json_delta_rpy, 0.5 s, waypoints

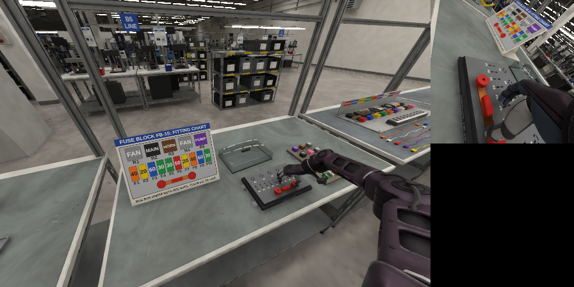R 479 -460 55, -1 0 -100, 68 73 0, 50, tips 16 4 104, 20 67 105, 5 66 105, -8 34 55, -18 33 50. Base. Head -14 35. Camera 134 -26 597, 79 -20 -58, -25 -97 0

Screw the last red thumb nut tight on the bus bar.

{"arm": {"position": {"x": 12.9, "y": -24.6, "z": -0.3}, "rotation": {"roll": 0.1, "pitch": -0.1, "yaw": 0.0}, "grip": 0.47, "thumb": {"thumb_x": -4.7, "thumb_y": 11.5, "thumb_z": -0.7}, "index": {"index_x": 0.1, "index_y": 0.7, "index_z": -0.4}, "middle": {"middle_x": 0.0, "middle_y": -0.2, "middle_z": 0.0}, "ring": {"ring_x": 0.0, "ring_y": -0.6, "ring_z": -0.7}, "little": {"little_x": 0.1, "little_y": 0.0, "little_z": 0.1}}, "base": {"forward": 0.2, "left": 0.3, "turn_left": 0.1}, "head": {"pan": -0.1, "tilt": 0.0}}
